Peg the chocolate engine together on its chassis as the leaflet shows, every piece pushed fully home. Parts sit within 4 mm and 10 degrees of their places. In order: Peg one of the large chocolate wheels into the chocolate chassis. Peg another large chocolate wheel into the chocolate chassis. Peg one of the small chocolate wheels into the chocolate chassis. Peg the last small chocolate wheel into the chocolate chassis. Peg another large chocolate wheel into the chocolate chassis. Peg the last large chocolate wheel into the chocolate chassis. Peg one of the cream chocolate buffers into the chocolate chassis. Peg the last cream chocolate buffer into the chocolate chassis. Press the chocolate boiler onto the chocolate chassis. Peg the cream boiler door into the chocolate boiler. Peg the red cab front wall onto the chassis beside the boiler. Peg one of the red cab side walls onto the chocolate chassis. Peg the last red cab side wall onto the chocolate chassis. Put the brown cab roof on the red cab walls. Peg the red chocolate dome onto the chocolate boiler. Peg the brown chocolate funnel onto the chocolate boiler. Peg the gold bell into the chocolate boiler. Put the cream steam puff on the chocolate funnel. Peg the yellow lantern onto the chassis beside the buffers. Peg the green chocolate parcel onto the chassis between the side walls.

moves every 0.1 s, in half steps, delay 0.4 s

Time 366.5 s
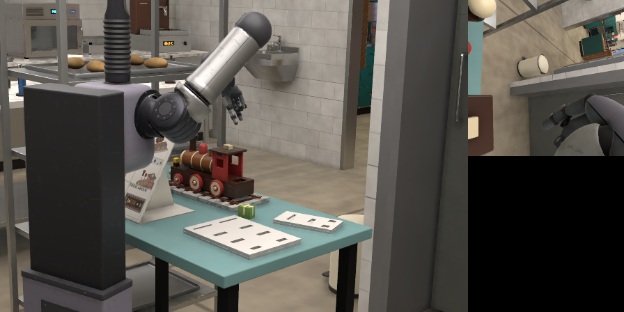C513 R504590771536593492523500597034t513507605i513572606m505536562r491534555e510522687

R518580410500442531500
R519586404499430537500
R514584411496424540500e583628377
R512580420494422540500e566638394
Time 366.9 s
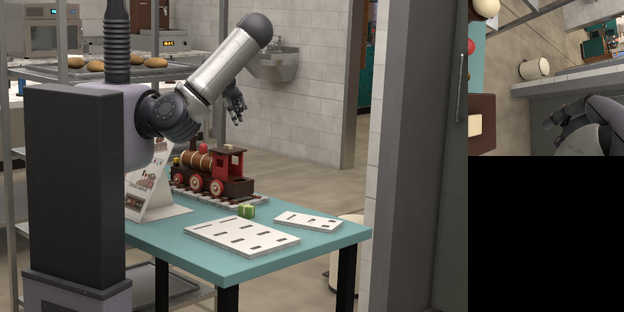C513 R505596766531595496512500599034t513507605i513572606m505536562r491534555e514524682

R511578426490422539500e549632420
R516576427485420538500
R515578425481420535500
R515580423481420535500
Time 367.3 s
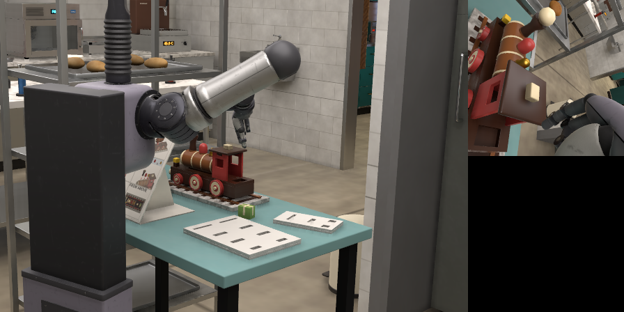C513 R507610752510600501471502596034t513507605i513572606m505536562r491534555e528542662

R511584424480426531500
R510584431479434525500
R508576447483452516500
R503562467490468510500
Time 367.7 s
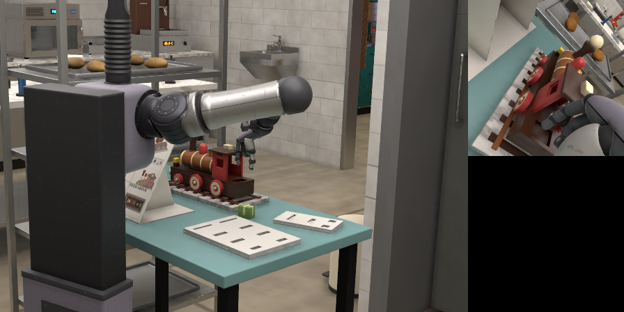C513 R509621741494599492438503578034t513507605i513572606m505536562r491534555e533558657

R500540482495484505500
hold
hold
hold
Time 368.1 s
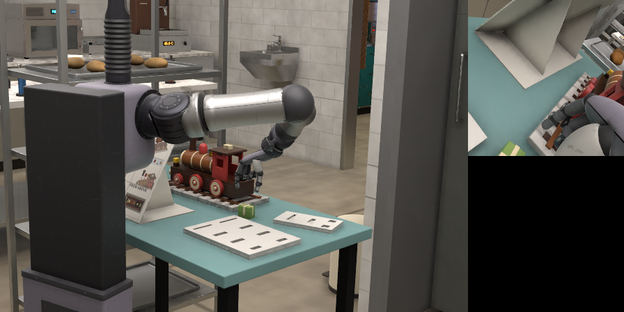C513 R511634731487597480417500556034t513507605i513572606m505536562r491534555e534562662

R498500500
hold
R498502500
R496516503
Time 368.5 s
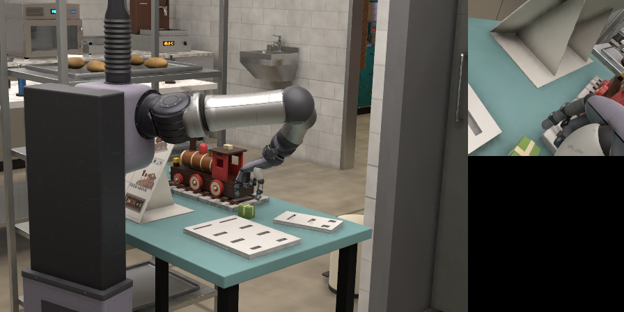C513 R511636730486597478415500553034t513507605i513572606m505536562r491534555e534563663

R497532505
R497542505
R498544502t500501500
R498536500t500505500i500496500m500500499
R498528500t500501500i500498500m501500500
R498516500t500504500i500496500m500500499
